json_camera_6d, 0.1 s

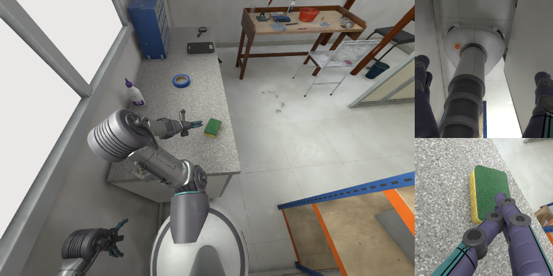R -46 -65 631, 62 -19 76, 78 3 -62, 0, tips 0 14 94, 8 15 104, -8 15 104. L -294 345 480, 0 52 85, -8 -85 52, 83, tips 0 50 96, 8 -49 97, -8 -49 97. Camera 595, 0 -52 -85
{"right": {"position": [-0.046, -0.065, 0.631], "rotation": [-0.097, -0.980, -0.172, 0.780, 0.032, -0.624], "gripper": 0.000, "thumb": [0.000, 0.014, 0.094], "index": [0.008, 0.015, 0.104], "middle": [-0.008, 0.015, 0.104]}, "left": {"position": [-0.294, 0.345, 0.480], "rotation": [-0.997, 0.064, -0.039, -0.075, -0.850, 0.522], "gripper": 0.083, "thumb": [0.000, 0.050, 0.096], "index": [0.008, -0.049, 0.097], "middle": [-0.008, -0.049, 0.097]}}

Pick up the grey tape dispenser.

{"right": {"position": [-0.046, -0.065, 0.631], "rotation": [-0.097, -0.980, -0.172, 0.780, 0.032, -0.624], "gripper": 0.000, "thumb": [0.000, 0.026, 0.086], "index": [0.008, 0.010, 0.104], "middle": [-0.008, 0.010, 0.104]}, "left": {"position": [-0.294, 0.345, 0.480], "rotation": [-0.997, 0.064, -0.040, -0.075, -0.850, 0.522], "gripper": 0.083, "thumb": [0.000, 0.050, 0.096], "index": [0.008, -0.049, 0.097], "middle": [-0.008, -0.049, 0.097]}}
